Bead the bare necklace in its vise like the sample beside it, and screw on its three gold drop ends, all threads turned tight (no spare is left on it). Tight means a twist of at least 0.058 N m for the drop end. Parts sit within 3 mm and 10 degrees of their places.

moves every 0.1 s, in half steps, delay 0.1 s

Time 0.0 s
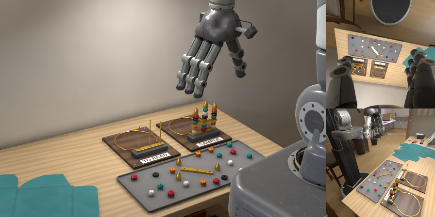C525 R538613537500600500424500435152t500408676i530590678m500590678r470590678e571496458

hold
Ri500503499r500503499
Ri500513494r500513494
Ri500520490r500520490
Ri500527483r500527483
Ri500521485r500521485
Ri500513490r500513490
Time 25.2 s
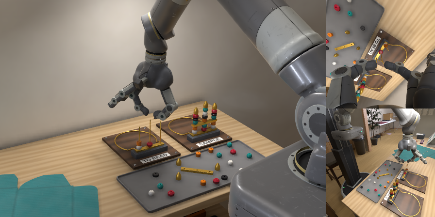C525 R497662579495600503412494548018t500478658i530624657m500519660r470624657e529534500

R518548403500474500500
R520556401500472500500t500501500i500501499
R520564403500470498500r500502498
R518566407500472498500i500504496r500503497
R515562419498476500500
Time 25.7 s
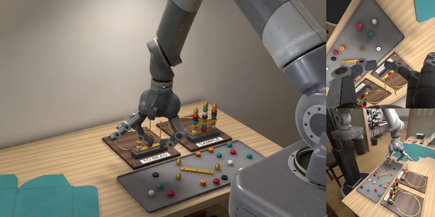C525 R502677552495600502403495523017t500479658i530623659m500519660r470622659e530529496

R514556433498482500500
R509544457500490500500
R505528478500494500500i500504496r500504496
R501514490
hold
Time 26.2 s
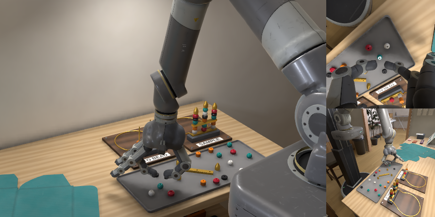C525 R505689539495600501401495511017t500479658i530622660m500519660r470622659e530532499

hold
hold
R500512502
R500526502
R500528500
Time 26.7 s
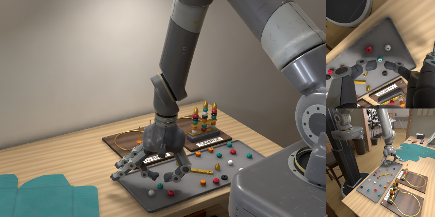C525 R505692539495600501401495511017t500479658i530622660m500519660r470622659e529534501

R500518498
R500510498
R500506500
hold
hold
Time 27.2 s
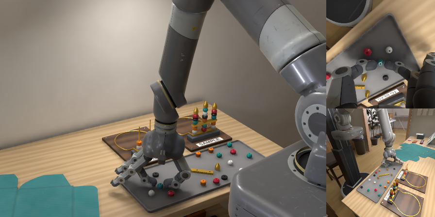C525 R505695539495600501401495511017t500479658i530622660m500519660r470622659e529536502

hold
Rt500505500i500503497m500495500r500503498
hold
Rm500495500
Rt500504500m500495500
Rt500500499i500502498m500497498r500499501
